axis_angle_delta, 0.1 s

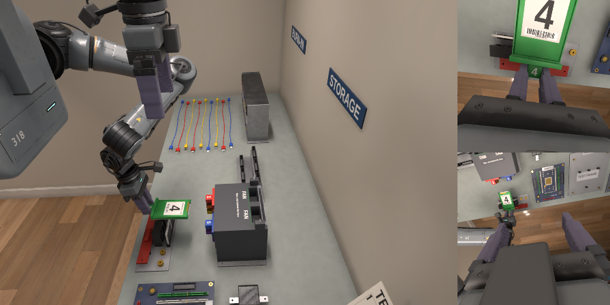R 382 -88 597, 0 0 -100, 0 -100 0, 94. L 229 101 145, 21 -1 -98, -4 -100 0, 23. Base. Camera 499 -557 806, -1 82 -58, 100 -2 -4

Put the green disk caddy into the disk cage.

right position: 0.0 0.0 0.0; rotation: 0.99 0.13 0.04 0.1
left position: 1.9 -4.4 0.4; rotation: 0.00 0.00 1.00 1.5; gripper: 1.4
base: 0.0 0.0 0.0
